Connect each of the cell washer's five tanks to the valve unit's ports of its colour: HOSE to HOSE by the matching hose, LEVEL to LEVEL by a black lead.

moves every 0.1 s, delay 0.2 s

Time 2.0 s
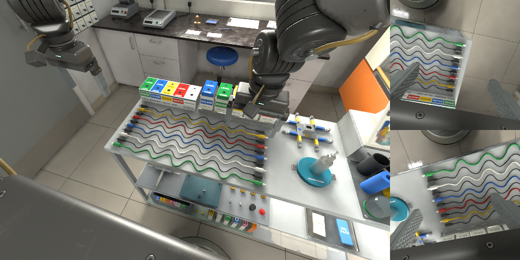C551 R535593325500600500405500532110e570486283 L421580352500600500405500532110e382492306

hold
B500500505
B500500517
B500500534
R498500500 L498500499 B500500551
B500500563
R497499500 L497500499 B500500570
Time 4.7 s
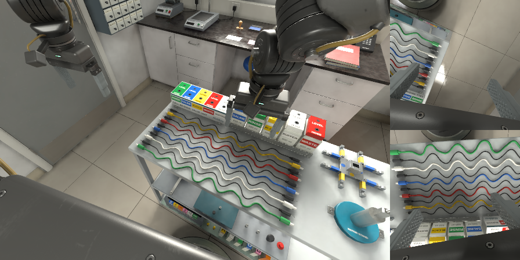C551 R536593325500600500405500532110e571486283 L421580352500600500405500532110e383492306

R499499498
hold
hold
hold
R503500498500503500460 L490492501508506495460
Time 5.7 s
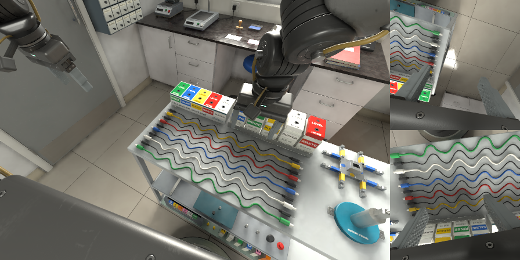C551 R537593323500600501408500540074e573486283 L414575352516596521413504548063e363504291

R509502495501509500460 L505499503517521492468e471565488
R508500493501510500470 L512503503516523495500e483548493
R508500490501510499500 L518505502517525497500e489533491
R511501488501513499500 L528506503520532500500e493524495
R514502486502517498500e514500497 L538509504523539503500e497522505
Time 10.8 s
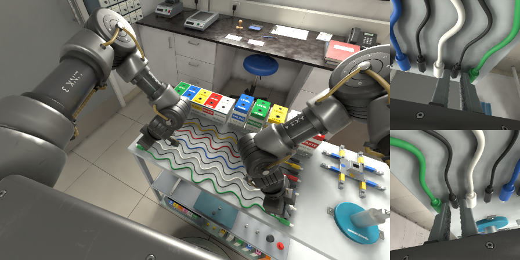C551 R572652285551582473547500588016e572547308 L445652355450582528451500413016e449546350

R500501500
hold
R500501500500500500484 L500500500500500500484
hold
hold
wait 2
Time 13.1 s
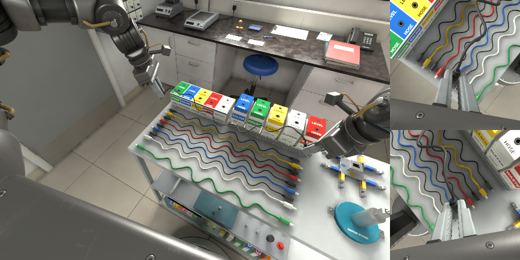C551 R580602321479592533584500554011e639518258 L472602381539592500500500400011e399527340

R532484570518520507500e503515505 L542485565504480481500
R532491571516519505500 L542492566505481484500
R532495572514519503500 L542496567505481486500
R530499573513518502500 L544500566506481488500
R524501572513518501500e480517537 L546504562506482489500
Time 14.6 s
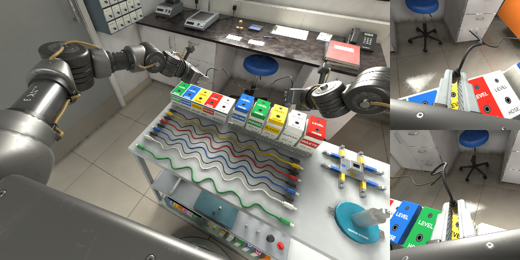C551 R587608378502558582600500498011e629542281 L511620420568558545555500416011e418562349

hold
hold
hold
hold
hold
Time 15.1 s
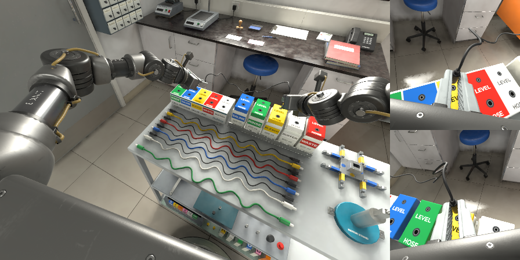C551 R586611377501558582600500498011e628543281 L511623419569558544554500416011e418563348

hold
R497505498 L501506497
R496511497 L502511495
R496513497e498506503 L502514496e503505500
R499510499e499505502 L501510499
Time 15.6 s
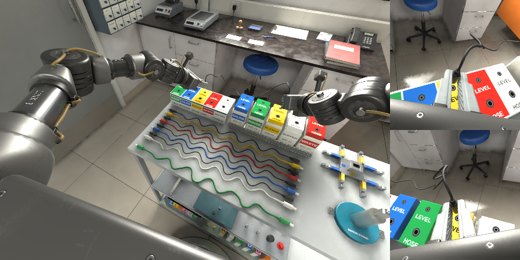C551 R586611377501558582600500498011e628543281 L511623419569558544554500416011e418564348

R500508500e499504502 L500508499
R500507500e499504501 L500507499
R500506500 L500507499
R499504500500500500500
hold
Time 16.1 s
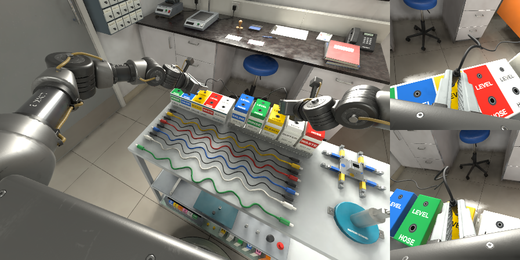C551 R585616377502557582600500498011e628546282 L511628418569557545554500416011e419566349

hold
hold
R499507501499499500500 L501506501500500501500
R499512501497499500500 L501511501499500502500
R500516502 L502516501
R500519502496500501500 L502520502498500503500
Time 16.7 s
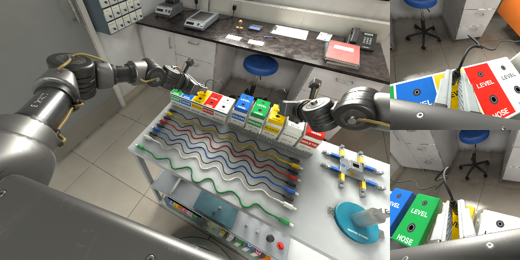C551 R585617377502557582600500498011e627547282 L511629418568558544554500416011e419566348

R500521503495500501500 L502523502497500503500
R500523503 L502523502497500504500
L502524502
R500522503 L502523502
R500516502495499501500 L502517502496501503500
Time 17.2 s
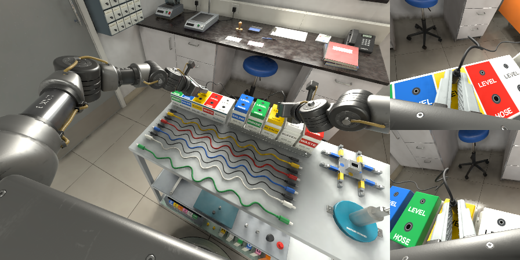C551 R586619379503557582600500497011e627550285 L512631420568558545555501416011e422569351

R499509502496499501500 L501510501497501501500
R499503501498499500500 L501504501498501500500
R499498500499499500500 L500499500500500499500
R499497500500499500500 L500498500
hold
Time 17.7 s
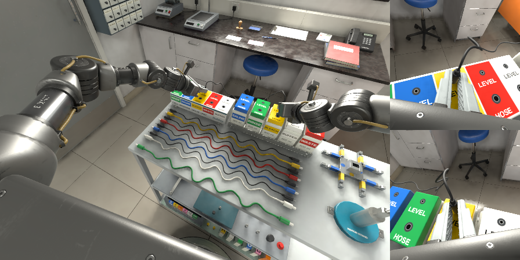C551 R585618377502558582600500497011e627548282 L511631418569558544554500416011e419567348

hold
R499497500501500501510 L501498500500500500510
R499497500501500501505 L501498500500500500505
hold
hold
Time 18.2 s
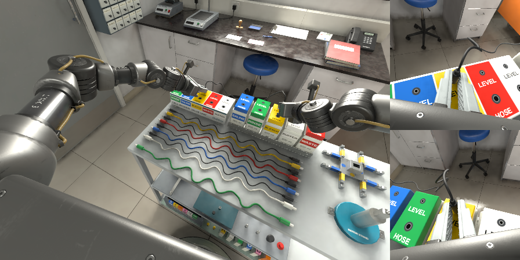C551 R585618376502558582600500498016e628548281 L511630418569558545555500416020e419567348

R500501497 L497500498
R499497484497497499500 L487497490499502502500
R498493469494494499500e513482484 L476492480497506505500
R495489455488488499500e516473480 L467489471495512510500
R492491450483483498500e514468479 L465490465492518516500
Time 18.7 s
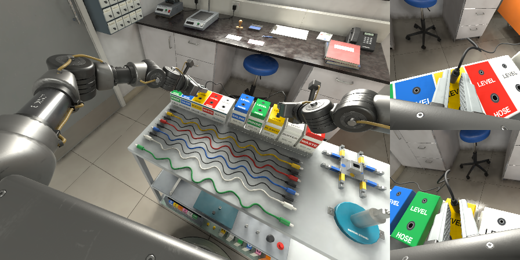C551 R584617373500559581600500500016e630545278 L508630415568559543553500415016e414564347

R492494452478479497500 L467494466491521520500
R492497458477478495500 L471496469491522522500
R493499463477478494500 L475498473493522522500
R493499464477478492500 L476498474495522523500
R495501463478478490500 L475499474496522524500
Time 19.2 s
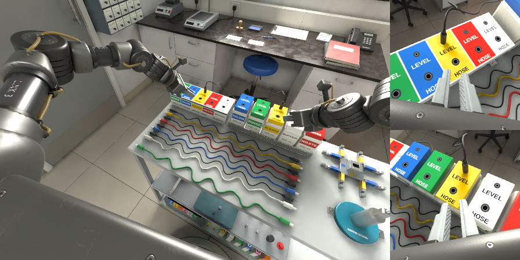C551 R581614352483580558596499529016e633531272 L493626401558580516526501404016e412548348

R495503462478479489500 L474500473498521525500
R496507461479480487500e473476518 L472501474499521525500
R496509460479481485500 L471503474501520525500
R497513458480481483500 L468505475503519526500e523481500
R498516456480482482500 L466506473505518527500e523481499
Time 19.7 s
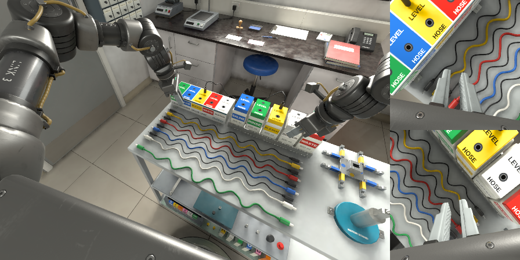C551 R579615336483596524582500557016e626522277 L483626390529596499495501400016e421537349

R499520454481483480500 L465508472506516527500e523483499
R500524453482485479500e455506533 L464510472507515527500
R500529452482486477500e451516536 L463513473509514527500
R500531454483487477500 L464515474510513527500
R500530461486489478500 L469516479511511525500
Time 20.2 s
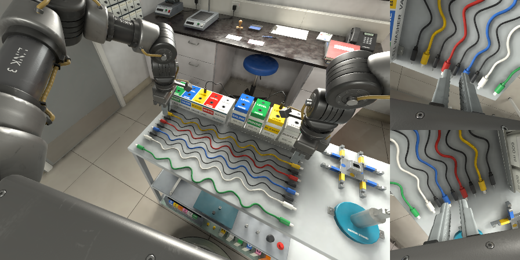C551 R578623315511599492562500578016e608518289 L467630377487599505467500405016e431528348

R500528469488492480500 L475517483510509521500
R501525479491495484500 L484517489508506516500
R501520487493497488500 L491515493506504512500
R501512495 L496510497
hold
